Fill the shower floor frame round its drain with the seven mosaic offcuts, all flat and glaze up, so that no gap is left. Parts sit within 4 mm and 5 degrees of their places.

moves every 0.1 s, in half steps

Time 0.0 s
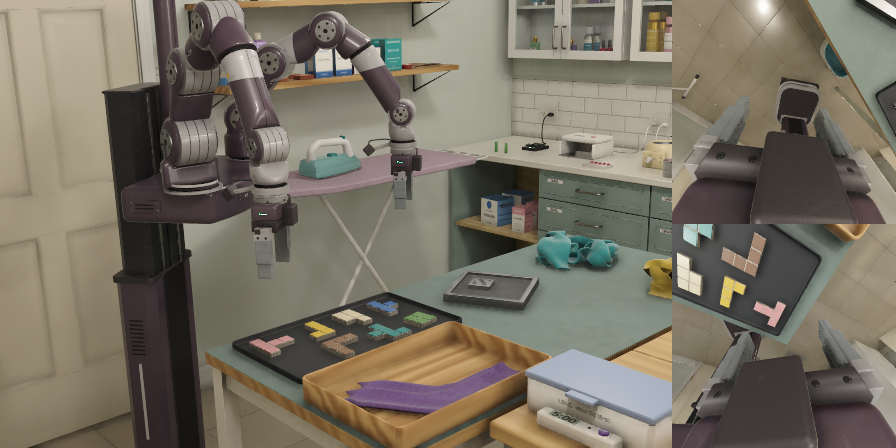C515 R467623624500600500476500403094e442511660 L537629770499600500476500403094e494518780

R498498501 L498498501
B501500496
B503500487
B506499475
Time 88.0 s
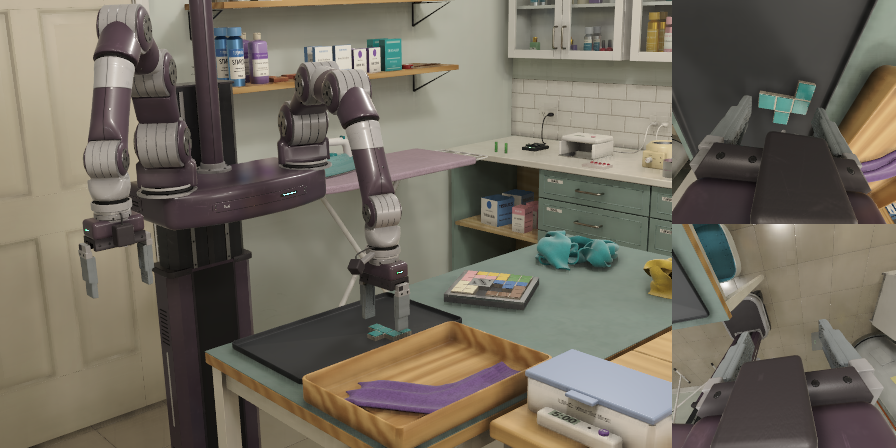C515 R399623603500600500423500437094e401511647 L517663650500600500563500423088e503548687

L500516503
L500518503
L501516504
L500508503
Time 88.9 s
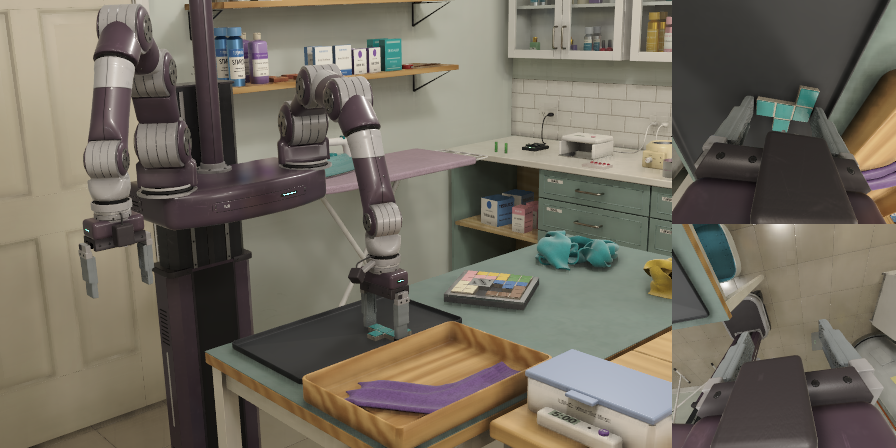C515 R399623603500600500423500437094e401511647 L517667650500600500563500423076e504551686

L500500503500500500490
L500500503500500500490
L500496503500500500490
L500482503
L501466504
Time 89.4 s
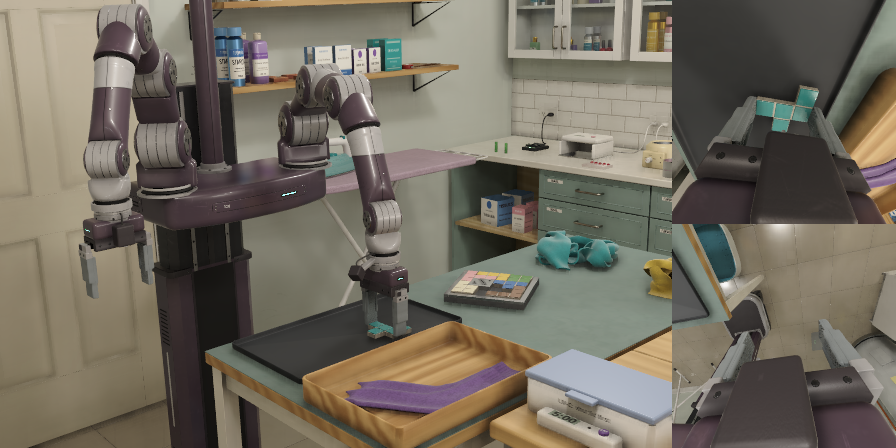C515 R399623603500600500423500437094e401511647 L517664650500600500563500423076e503550686

L509458508500510500500
L517458517500522500500
L532464526500536500500
L545474534502550499500
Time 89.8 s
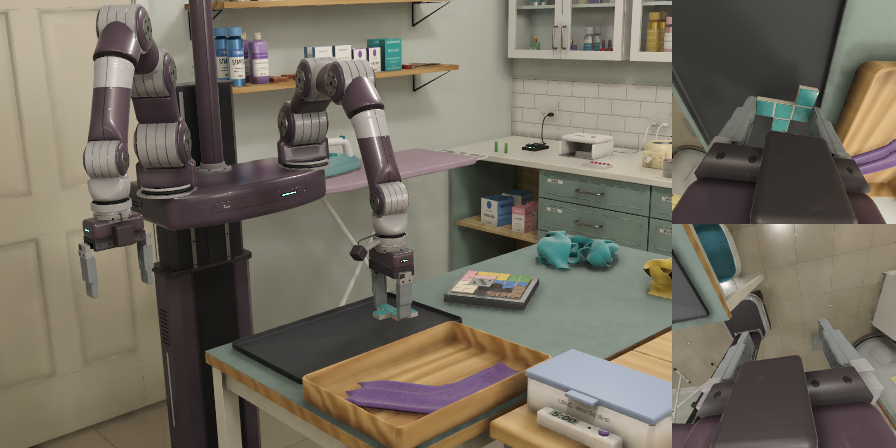C515 R399623603500600500423500437094e401511647 L522656654500600499545500411076e505543690

L556484543502564499500
L563494548502574499500
L565498551502578499500
L565498551502578499500
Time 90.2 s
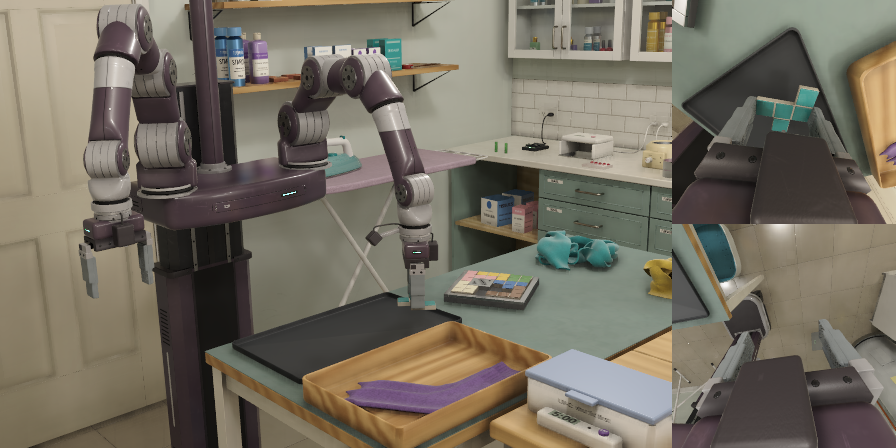C515 R399623603500600500423500437094e401511647 L536655663500600500490500400076e513540696

L567498550502578499500
L564498550500576497500
L565498551500578497500
L567498550502580499500
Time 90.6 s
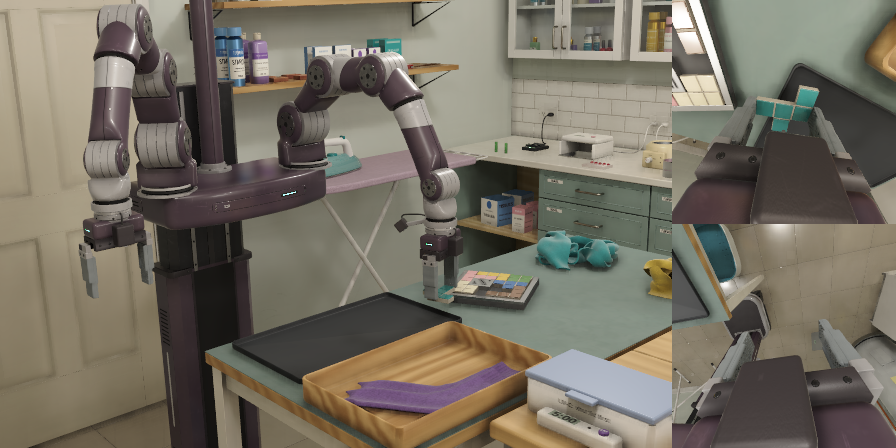C515 R399623603500600500423500437094e401511647 L551655674500600500435500424076e522540703

L567498550502578499500
L565500551502576499500
L565498551500578497500
L564498550500578497500
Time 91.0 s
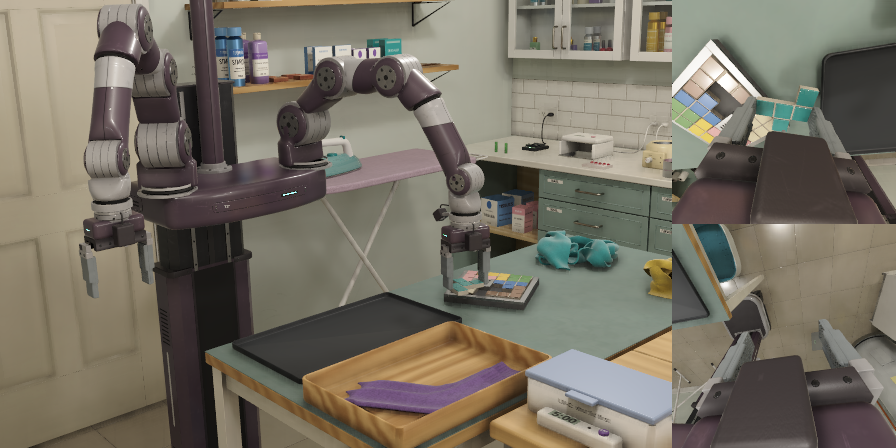C515 R399623603500600500423500437094e401511647 L565655685500600500404500473076e531542710

L564498550502578499500
L563498548502576499500
L555506541502566499500
L545514534500552497500
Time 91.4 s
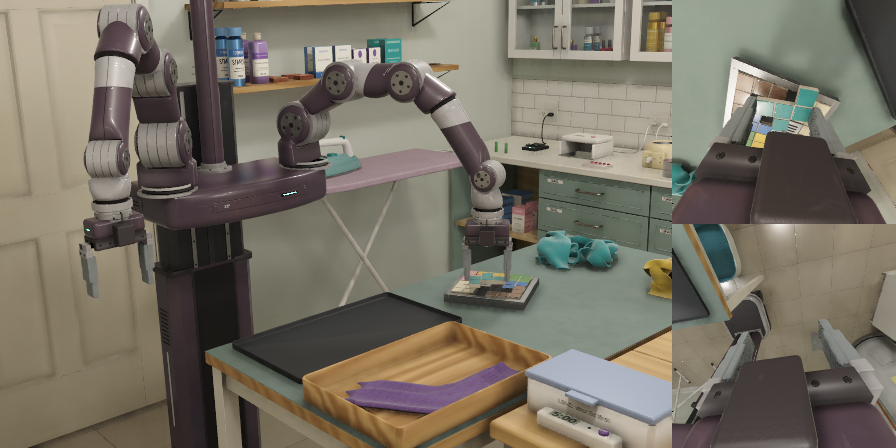C515 R399623603500600500423500437094e401511647 L578656694500600500403500526076e538546717

L528518524500536497500
L516516515500522500500
L508508507500510500500
hold
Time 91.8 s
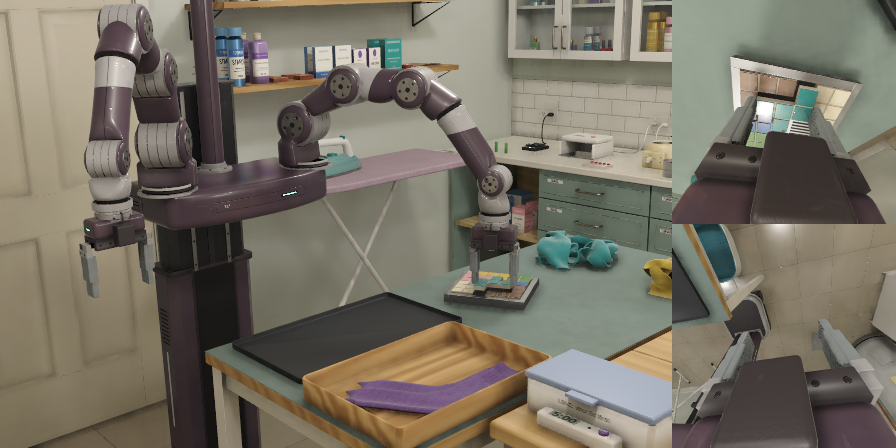C515 R399623603500600500423500437094e401511647 L582659696500600500408500540076e541550719

hold
hold
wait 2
L497498500
hold
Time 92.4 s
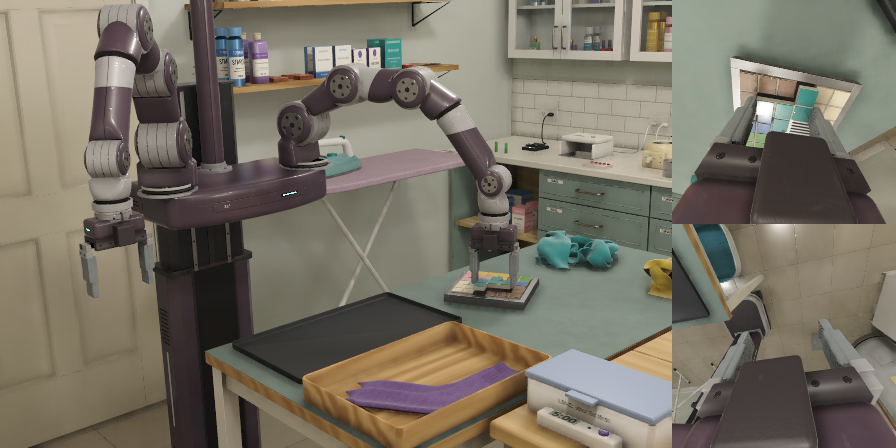C515 R399623603500600500423500437094e401511647 L581659696500600500408500539076e541550719

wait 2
L498500501
L498504501
L500506503
L501506502
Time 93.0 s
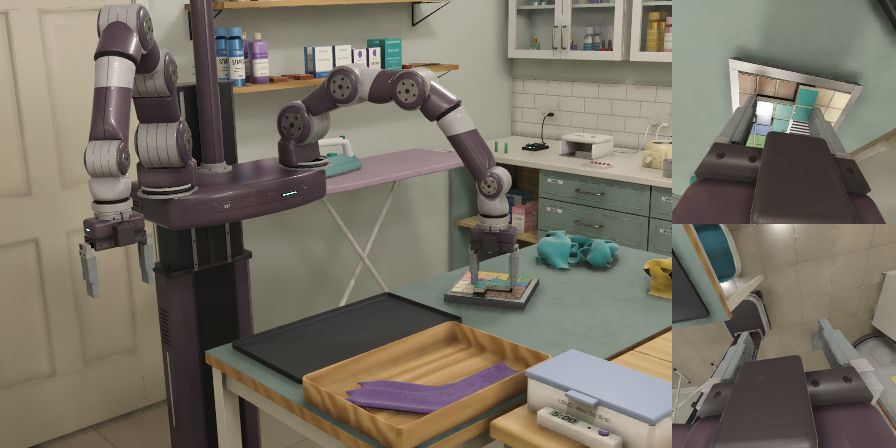C515 R399623603500600500423500437094e401511647 L581660696500600500408500539076e541551718

L500504500
L498502501
L498502504
L500504503
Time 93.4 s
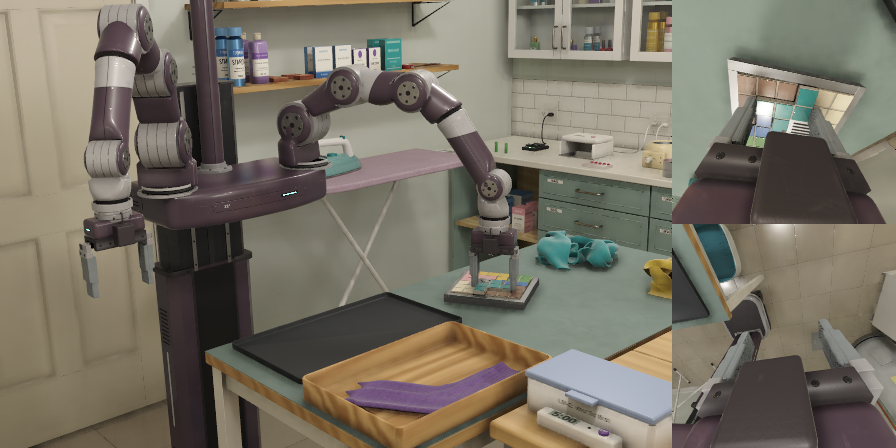C515 R399623603500600500423500437094e401511647 L581662696500600500408500539076e541552718

L500506503
L498506501
L498504501
hold
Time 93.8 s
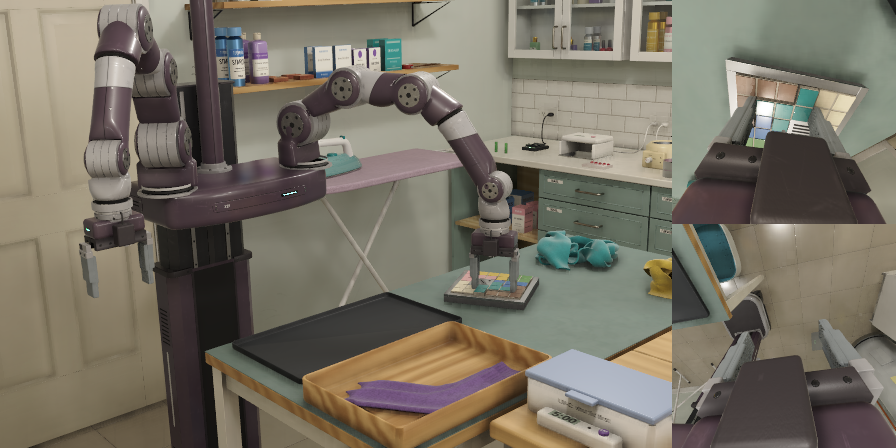C515 R399623603500600500423500437094e401511647 L582663696499600500408499539076e542553718

L498498501
hold
hold
hold
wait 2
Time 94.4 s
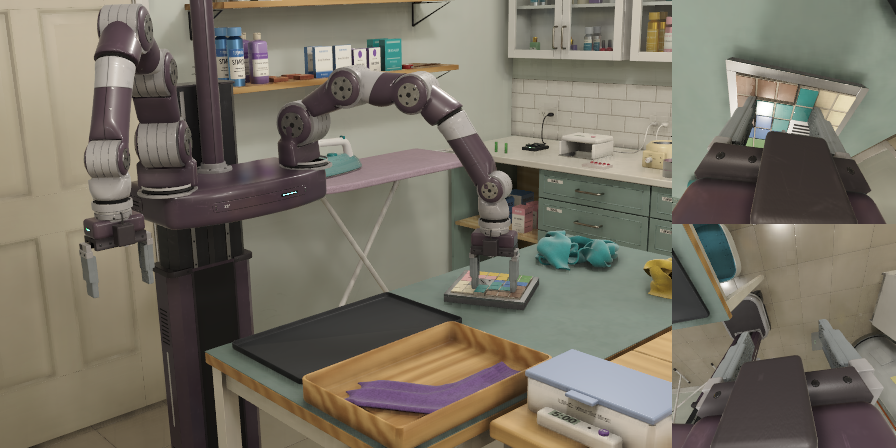C515 R399623603500600500423500437094e401511647 L582663696500600500408500539076e542553718

L498498501500500500518
hold
hold
L500498503
L500492503
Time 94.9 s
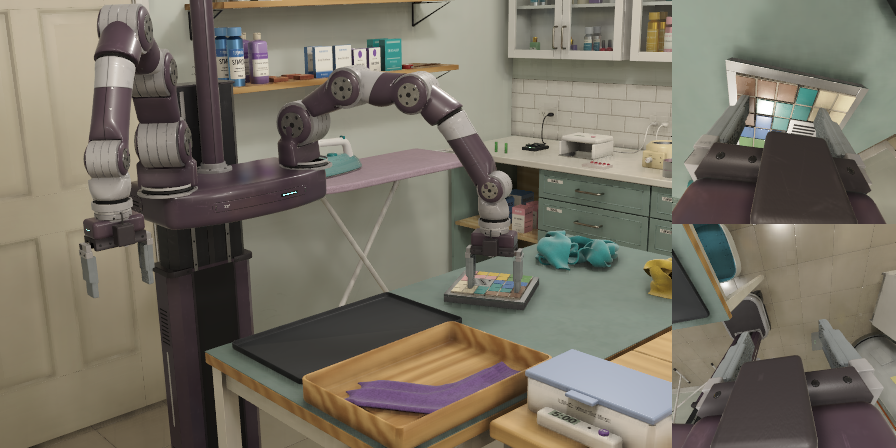C515 R399623603500600500423500437094e401511647 L582663696500600500408500539094e542553718

L498480501
L494468499
L488460494
L475456486
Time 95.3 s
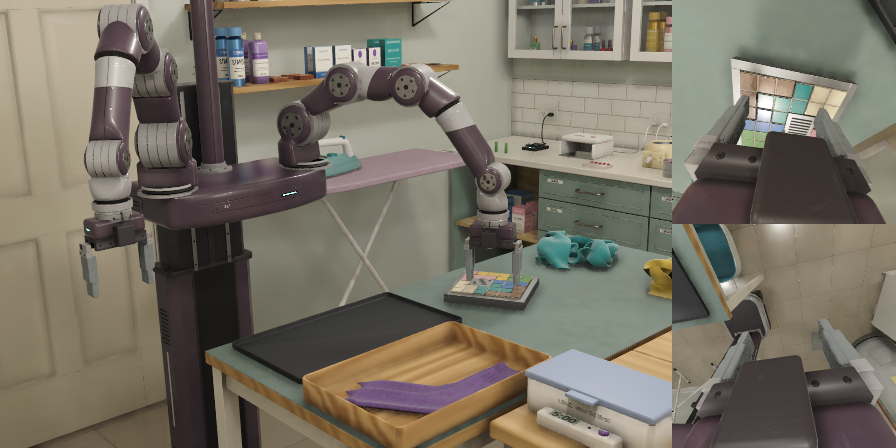C515 R399623603500600500423500437094e401511647 L580657696500600500408500539094e540547718

L461456477
L450456470
L441456464
L436452460
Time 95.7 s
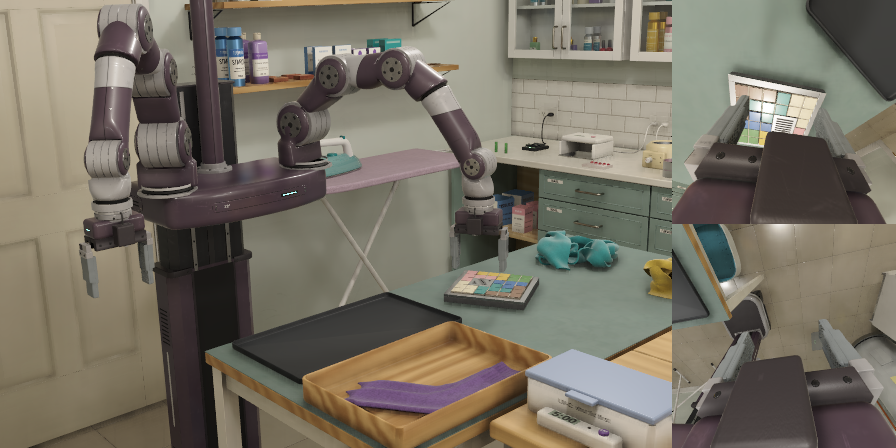C515 R399623603500600500423500437094e401511647 L570647689501600500408501539094e532537715

L435444459
L440444462
L447452469
L463464477
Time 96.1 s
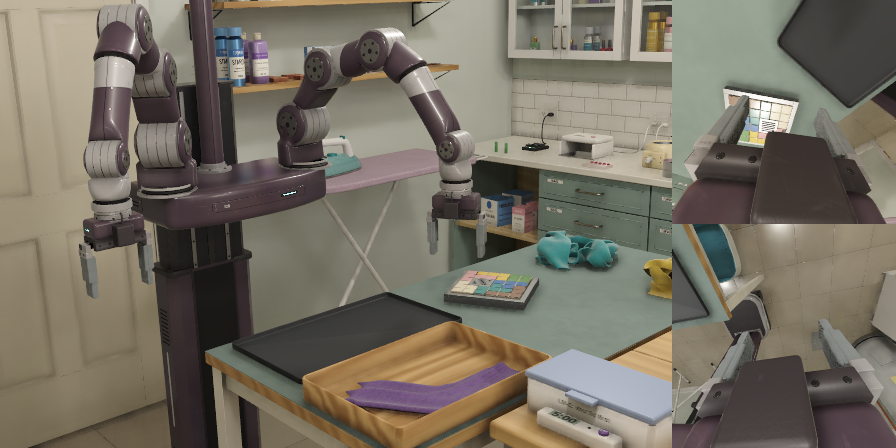C515 R399623603500600500423500437094e401511647 L557636681501600500408501539094e522527712

L477476485
L488486494
hold
hold
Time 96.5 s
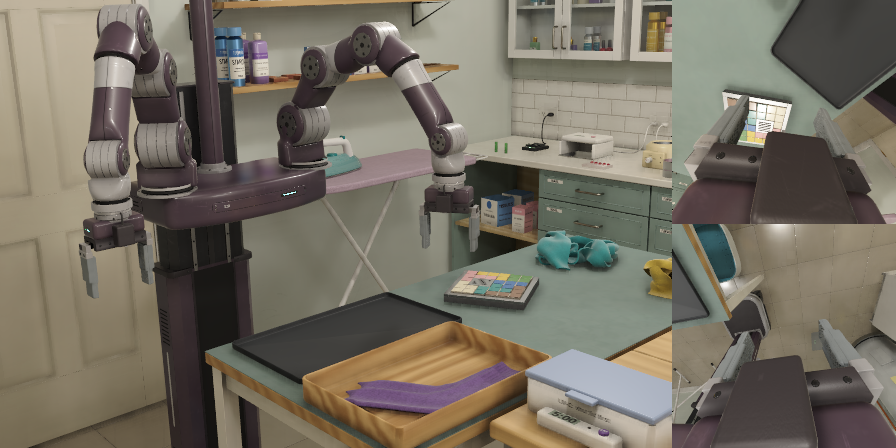C515 R399623603500600500423500437094e401511647 L554633679500600500408500539094e520525712

hold
hold
hold
hold
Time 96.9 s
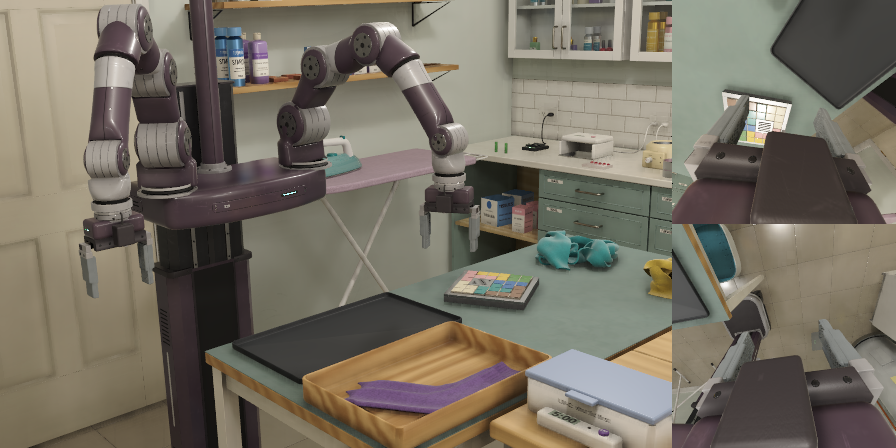C515 R399623603500600500423500437094e401511647 L554633679500600500408500539094e520525712

hold
hold
hold
hold
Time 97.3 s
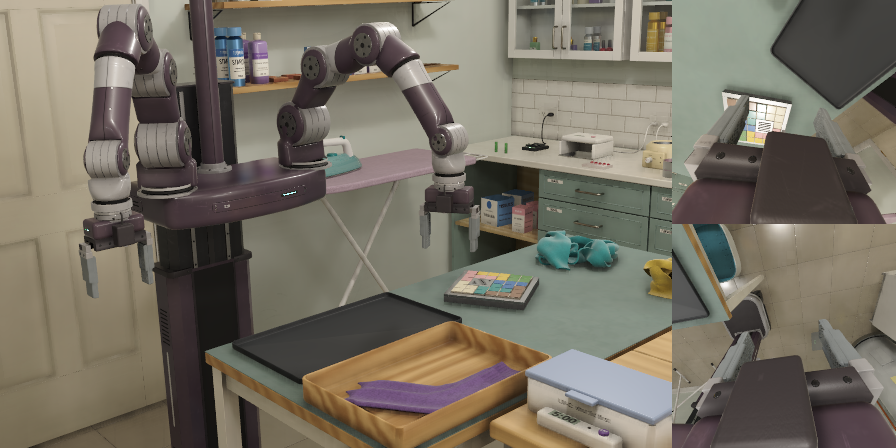C515 R399623603500600500423500437094e401511647 L554633679500600500408500539094e520525712

done
